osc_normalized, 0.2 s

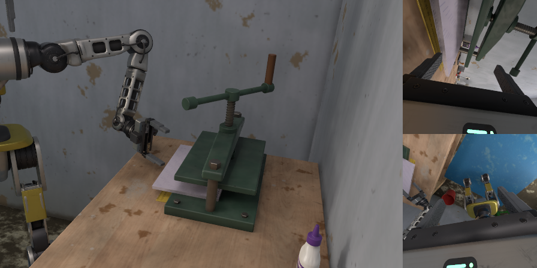R 340 29 481, 0 0 -100, 0 -100 0, 110. L 323 490 96, 95 29 -8, 7 7 100, 110. Camera 1293 -4 624, -77 50 -40, 52 85 8

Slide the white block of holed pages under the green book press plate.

[0.000, 0.000, 0.000, 0.000, 0.000, 0.000, -1.00, 0.079, 0.074, 0.010, -0.006, 0.016, 0.006, -0.99]
